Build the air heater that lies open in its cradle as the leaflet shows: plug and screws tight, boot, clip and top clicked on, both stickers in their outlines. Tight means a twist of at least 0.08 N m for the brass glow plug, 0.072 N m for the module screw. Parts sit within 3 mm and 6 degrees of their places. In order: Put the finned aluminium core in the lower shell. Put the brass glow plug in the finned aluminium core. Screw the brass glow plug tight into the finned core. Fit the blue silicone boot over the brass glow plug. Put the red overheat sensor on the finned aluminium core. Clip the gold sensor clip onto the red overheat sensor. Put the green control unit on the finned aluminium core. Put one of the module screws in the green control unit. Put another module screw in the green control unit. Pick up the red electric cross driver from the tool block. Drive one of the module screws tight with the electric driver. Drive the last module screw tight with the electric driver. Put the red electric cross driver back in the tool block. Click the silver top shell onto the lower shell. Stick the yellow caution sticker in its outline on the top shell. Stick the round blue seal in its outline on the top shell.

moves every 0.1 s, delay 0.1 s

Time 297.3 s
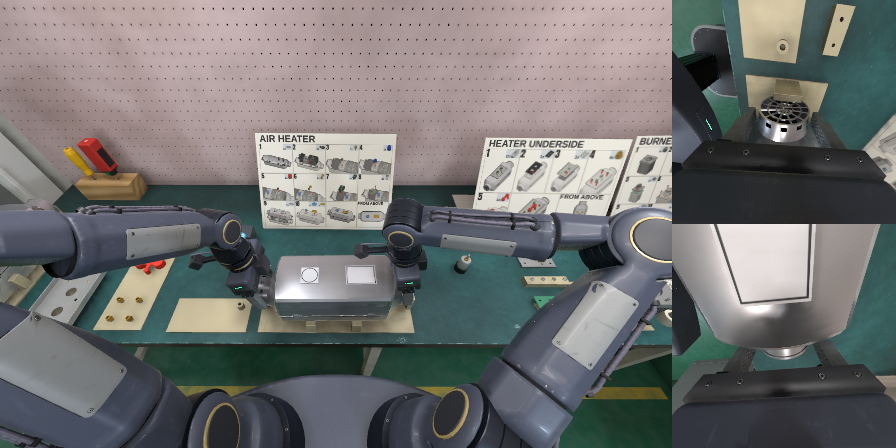C548 R537645326519598500498500600087e599574303 L453648325519598501498500600087e414539272 E500549

R501477499 L499476499500501500460
R503468498500504500500e501486487 L497470500498505500460
R505465498500509501500e503486483 L495474501497510501460
R511470498500518503500e506485477 L492484502495517502500
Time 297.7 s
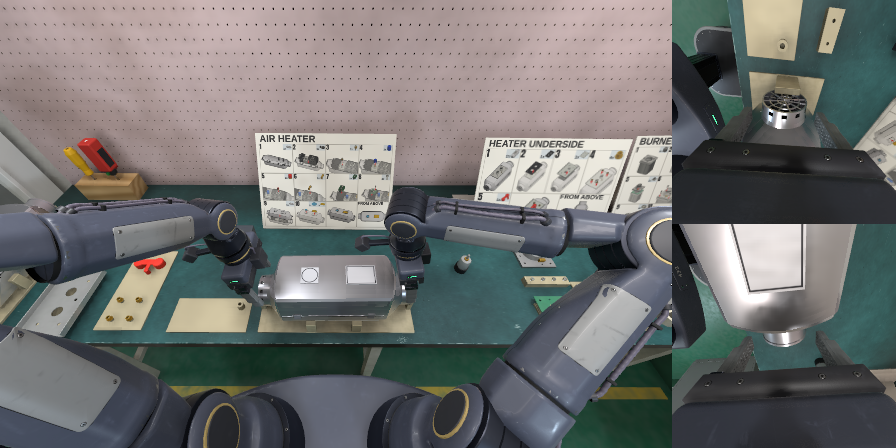C548 R537637326519598500500500600090e599570300 L453640325519598500501500600090e415537267 E500549

R517475497501527504460e510484469 L489491503493522503460
R524482494501532504460e513485463 L487495504492526503460
R527489491502532503460e513487459 L486497504492526504470
R529493489502532503500e512488456 L485498503493526505500
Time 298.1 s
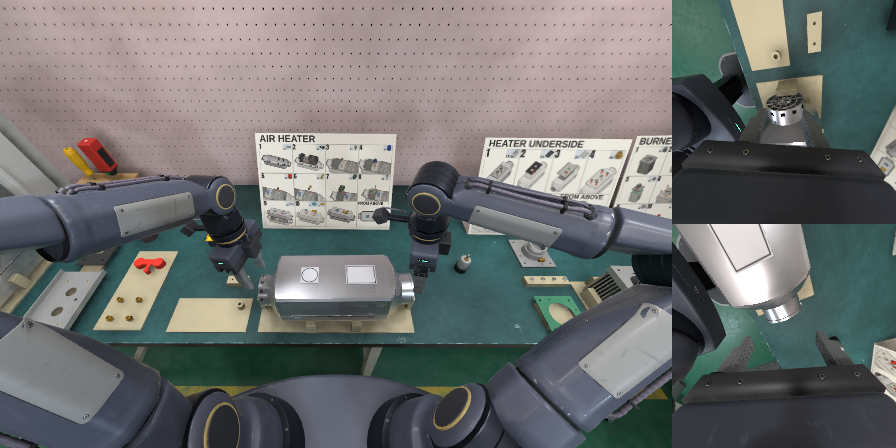C548 R544627325513599495533500594090e603563288 L449635326513598486529509595045e414539271 E500549

R531496489502532503460e510489454 L485499504494526505500
R531497489503532504460e508490454 L485500505494526505500
R530498489503531503471e506492456 L485500505494525506500
R531497489503532502500e504494457 L484501506495526507500
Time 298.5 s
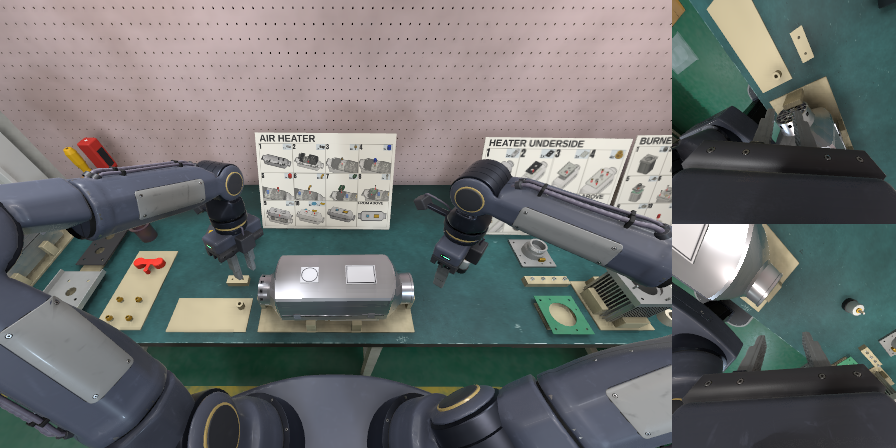C548 R556625322506600494571500571050e607559269 L442634329500597475560520577026e414542280 E500549

R532497489503532502500e503498459 L483501507496526508500
R530497490504531501500e503500462 L483502507497526508500
R527498491504527501500e502502468 L483502507497525508500
R517498494502517500500e501502481 L483503507498525508500
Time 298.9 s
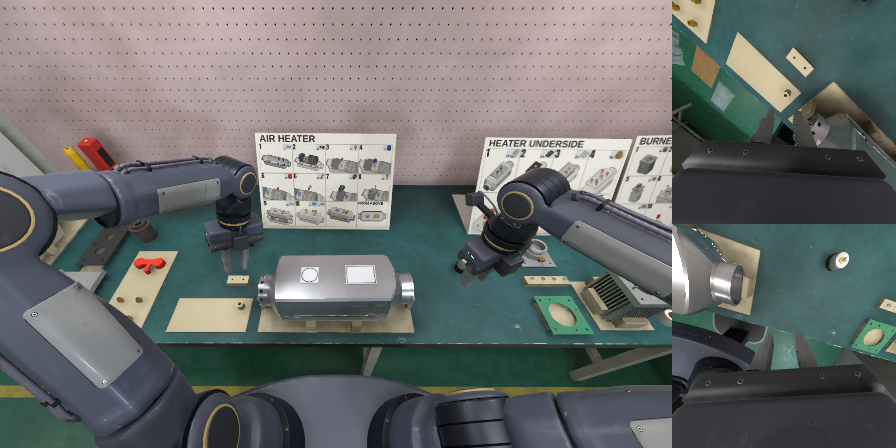C548 R569624318500600498595500532030e609558252 L436635332480594472581532549026e415544286 E500549

R507499497e500501493 L484503509499526508500
Re499499500 L484503510499526509500
R499500499500500500500 L484503510500525509500
L484503510501525508500
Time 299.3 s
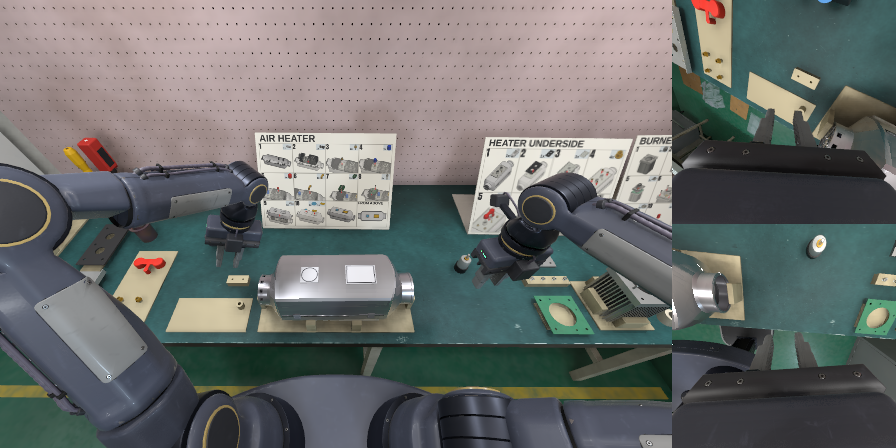C548 R573623316500600500598500518030e609558247 L429636336460590481589543516026e416545289 E500549

L484503510502525508500
R500499499 L485503511502525508500
R500499499 L485504511503525508500
L485504512504526508500
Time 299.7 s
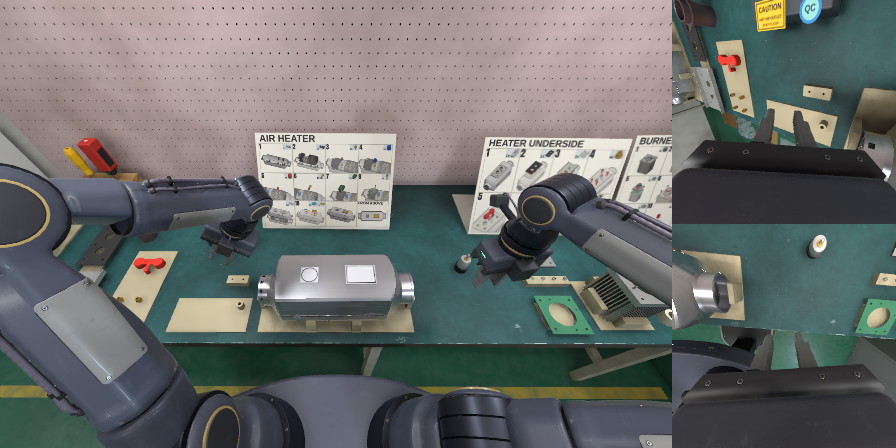C548 R573623316500600500598500518030e609558247 L423638340446584499584553486026e416545288 E500549

L486504511504526508500
L487503512505525507500
L487503512506525506500
L488503512506526506500
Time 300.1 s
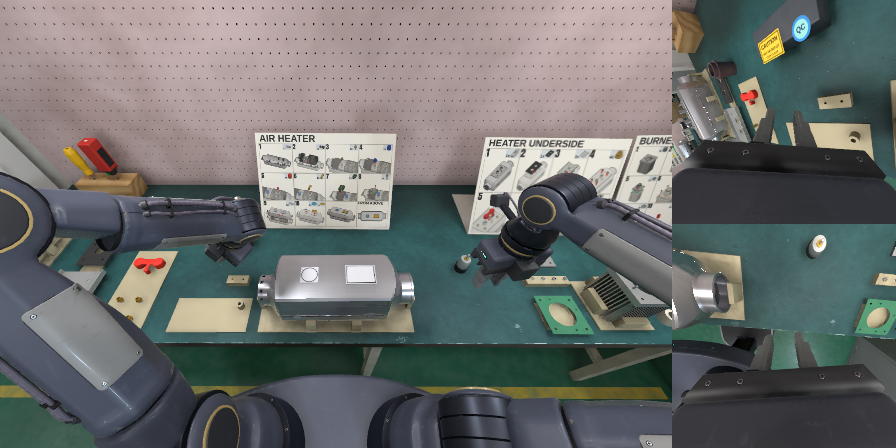C548 R573623316500600500598500518030e609558247 L417640345441577524567563461026e415543284 E500549

L489503512507525506500
L489503512507526505500
L490503512508526504500
L490502512508525504500
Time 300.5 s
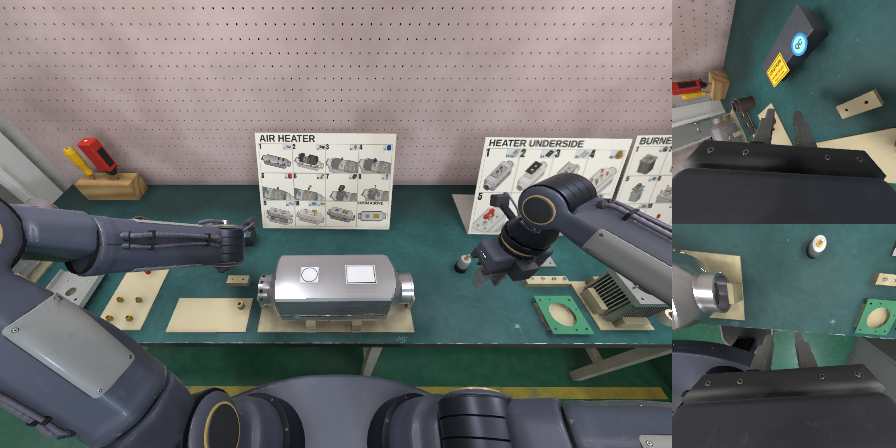C548 R573623316500600500598500518030e609558247 L412641351449570551545572447026e413542278 E500549

L491502512508525503500e485503488
L491501511509525502500e480505487
L493502509508525501500e474510486
L497506506505520501500e467517487
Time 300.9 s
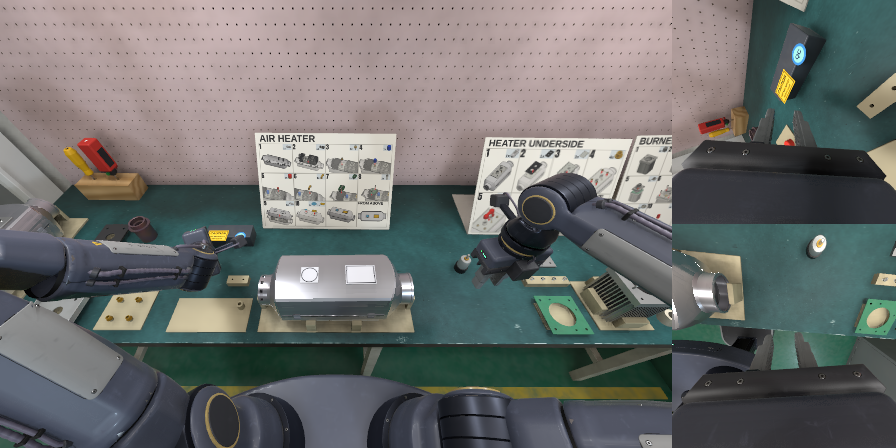C548 R573623317500600500598500518030e609558247 L409643356468561573522579443026e407543273 E500549

L499505504503512500500e460524485
L498498503504507500500e458527480
L496495502504506500500e463526479
L496497502503506500500e468525481
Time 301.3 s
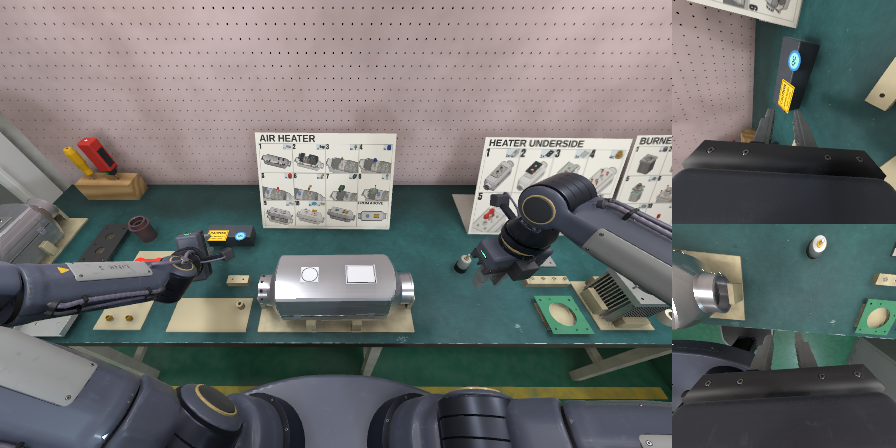C548 R573623317500600500598500518030e609558247 L408644358484556581510583444026e393551267 E500549

L497499502503506500500e472525483
L498500502503506499500e476525484
L498499502503506500500e478525484
L498502504502506500500e476530486
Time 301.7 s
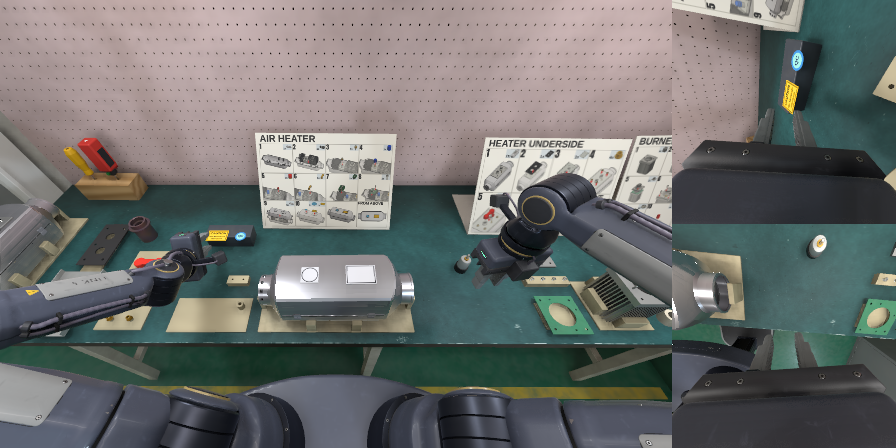C548 R573623317500600500598500518030e609558247 L407644359491553584505585447026e381561260 E500549

L498509507503507500500e471541489
L498517509503506499500e472547496
L498522511e477547504
L500519509500501500500e485534507
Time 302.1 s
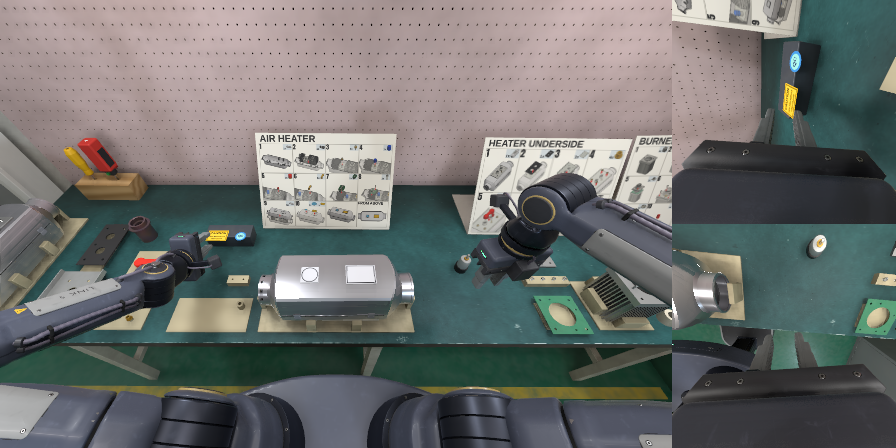C548 R573623317500600500598500518030e609558247 L406647362499550587501587450026e371576256 E500549

Le493518505
hold
L500499499
hold
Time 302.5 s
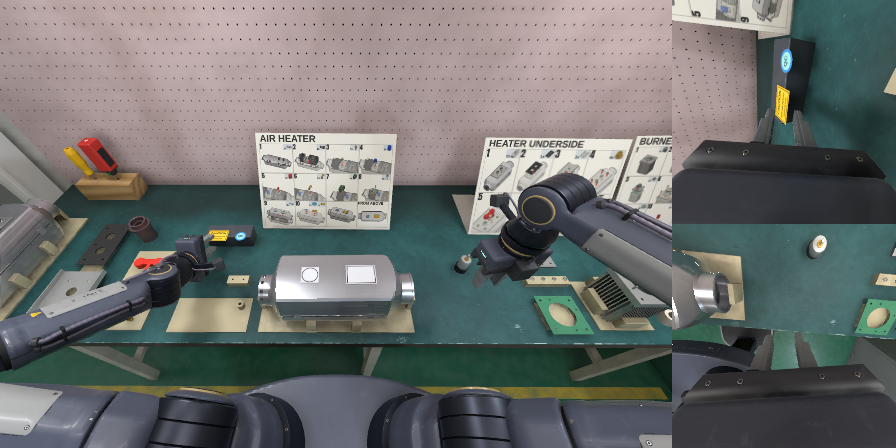C548 R573623317500600500598500518030e609558247 L406652365500550587500587450026e367585258 E500549

hold
hold
R500501499
hold
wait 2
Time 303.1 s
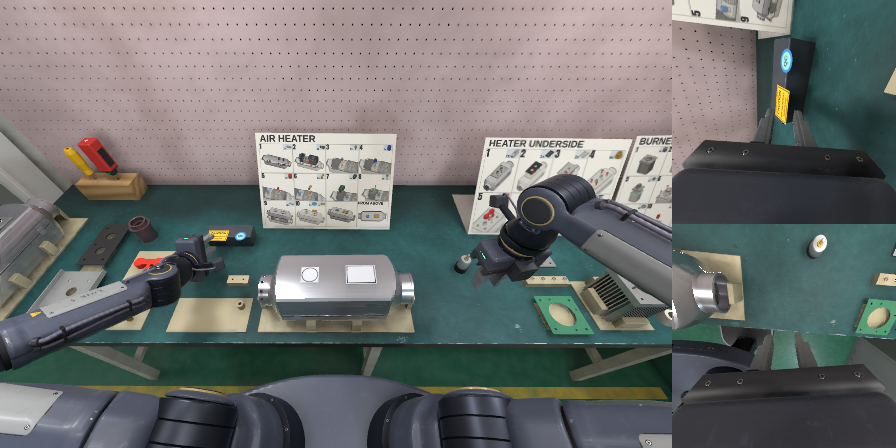C548 R573624317500600500598500518030e609558247 L406652365500550586500586450026e367585258 E500549

L501502504
L502505509501501500500
L502506512e495516509
L501505510e496516508
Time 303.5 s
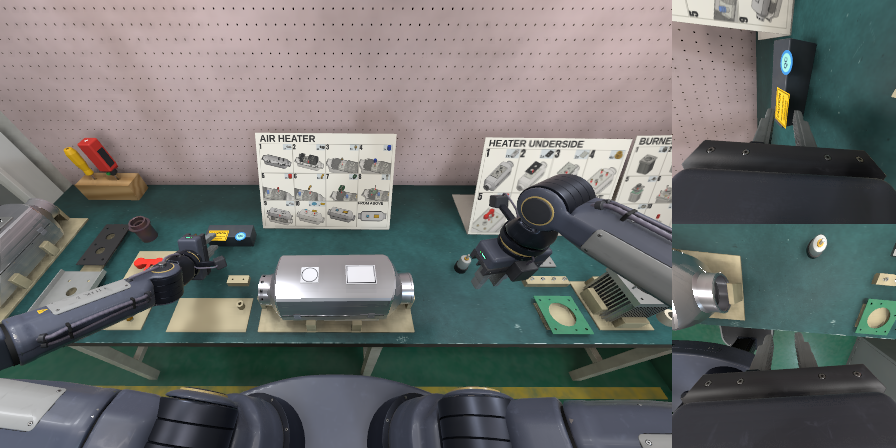C548 R573624317500600500598500518030e609558247 L406654367500550587500587450026e366587260 E500549

L501504509e496514506
L501504508e497513506
L500502505e497511502
L500501502e498510501
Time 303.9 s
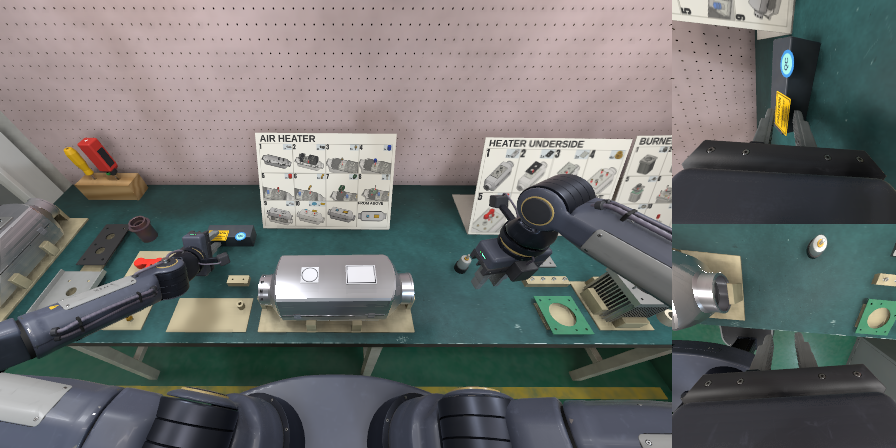C548 R573624317500600500598500518030e609558247 L406656371500550587500587450026e365593262 E500549

Le498505498
hold
hold
L500499499500500500474
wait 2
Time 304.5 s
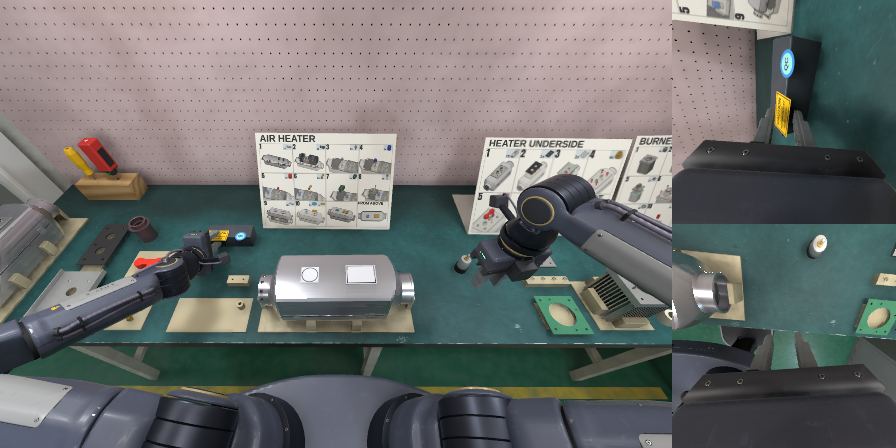C548 R573624317500600500598500518030e609558247 L406656372500550587500587450026e364595262 E500549

hold
hold
hold
hold
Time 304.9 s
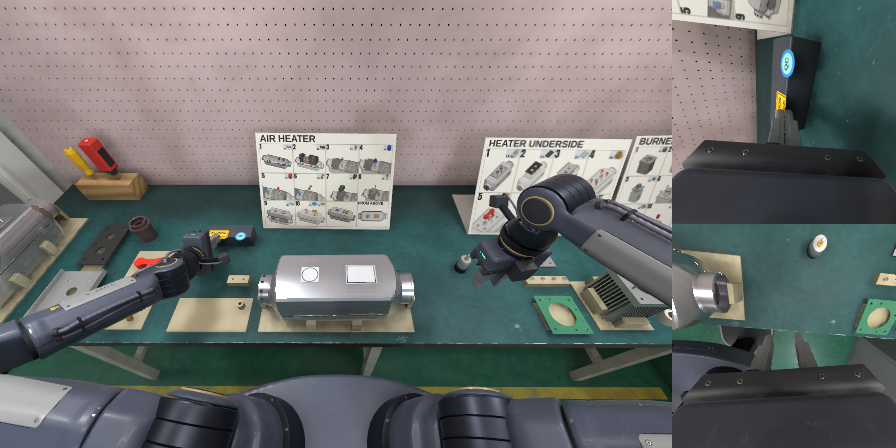C548 R573624317500600500598500518030e609558248 L406656372500550587500587450000e364595262 E500549

hold
L500498501493500500500e508478509
L500495501487500500500e518453517
L501493502484500500500e529437522
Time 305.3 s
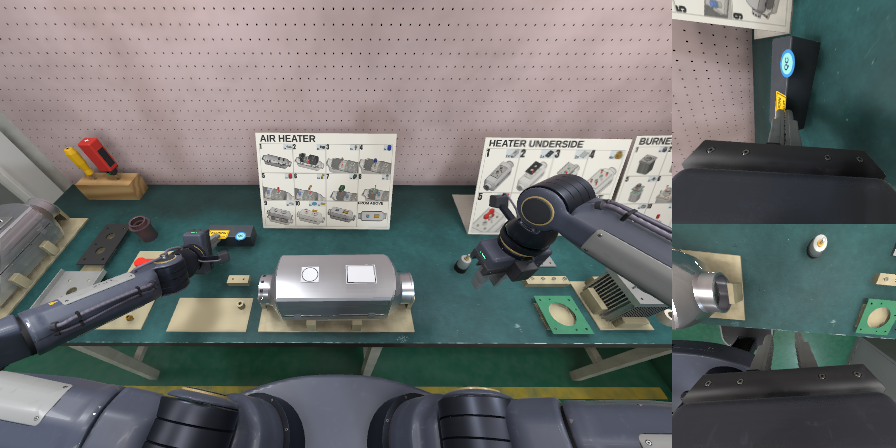C548 R573624317500600500598500518030e609558248 L406656372501555584500584445000e365592263 E500549

L501490503484500501500e538434524
L500487503486500501500
L500484504488500501500e539453516
L499481505491499501500
